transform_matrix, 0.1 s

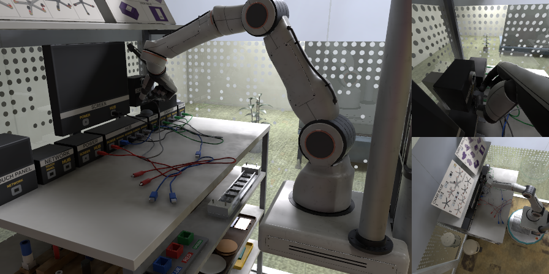R 781 -262 140, 56 -6 -82, -12 -99 -1, 3, tips 26 50 155, 25 83 157, 9 65 87, -14 62 78, -32 61 71. Base. Camera 2 884 415, 39 -87 -30, -91 -41 -1
matrix: 0.818 -0.122 0.562 0.781 -0.108 -0.992 -0.058 -0.262 0.565 -0.013 -0.825 0.140; gripper: 0.003; thumb: 0.026 0.050 0.155; index: 0.025 0.083 0.157; middle: 0.009 0.065 0.087; ring: -0.014 0.062 0.078; little: -0.032 0.061 0.071
base: 0.000 0.000 0.000

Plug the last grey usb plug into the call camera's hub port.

matrix: 0.819 -0.124 0.560 0.780 -0.111 -0.992 -0.059 -0.263 0.563 -0.014 -0.826 0.137; gripper: 0.000; thumb: 0.028 0.056 0.152; index: 0.026 0.076 0.153; ring: -0.014 0.063 0.077; little: -0.031 0.061 0.070
